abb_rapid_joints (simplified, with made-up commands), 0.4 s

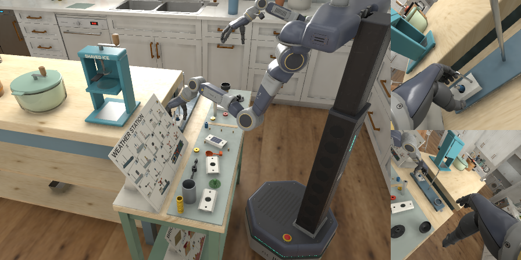R joints 41 74 -64 81 86 -68 -22, 584 -116 1118, 10 14 -99, 57 80 17, 96, tips 15 -12 123, 21 106 124, 4 106 125, -13 107 122, -28 104 102. L joints 39 27 -37 76 0 -65 23, 570 352 859, -2 4 -100, -91 -42 0, 62, tips 14 -7 124, 21 -85 126, 4 -84 125, -13 -81 121, -28 -82 110. Torso joints 658. Base. Camera -356 1167 1705, 56 -57 -61, -73 -69 -2
T_ROB_R: MoveAbsJ [40.6,73.8,-64.3,81.2,85.7,-67.7,-22.3], v10, fine, tool0;
T_ROB_R: g_MoveTo 96.0;
T_ROB_R: Set_thumb [14.9,-12.0,123.1];
T_ROB_R: Set_index [21.1,105.7,124.2];
T_ROB_R: Set_middle [3.9,106.3,125.3];
T_ROB_R: Set_ring [-12.5,106.7,121.6];
T_ROB_R: Set_little [-28.1,104.4,102.2];
T_ROB_L: MoveAbsJ [39.3,27.5,-36.6,76.3,-0.2,-65.0,23.3], v10, fine, tool0;
T_ROB_L: g_MoveTo 62.4;
T_ROB_L: Set_thumb [14.3,-6.9,124.3];
T_ROB_L: Set_index [21.3,-84.8,125.5];
T_ROB_L: Set_middle [4.3,-83.8,125.4];
T_ROB_L: Set_ring [-12.5,-80.7,121.2];
T_ROB_L: Set_little [-28.0,-81.7,109.7];
Set_torso [657.6];
Set_base [0.0,0.0,0.0];

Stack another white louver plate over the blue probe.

T_ROB_R: MoveAbsJ [40.6,73.8,-64.3,81.1,85.7,-67.7,-22.3], v10, fine, tool0;
T_ROB_L: MoveAbsJ [40.4,31.3,-33.6,90.0,2.8,-81.9,20.3], v300, fine, tool0;
T_ROB_L: g_MoveTo 71.1;
T_ROB_L: Set_thumb [15.3,-3.7,124.3];
T_ROB_L: Set_index [21.3,-90.1,125.5];
T_ROB_L: Set_middle [4.2,-89.6,125.4];
T_ROB_L: Set_ring [-12.5,-90.2,121.2];
T_ROB_L: Set_little [-27.2,-92.2,107.9];
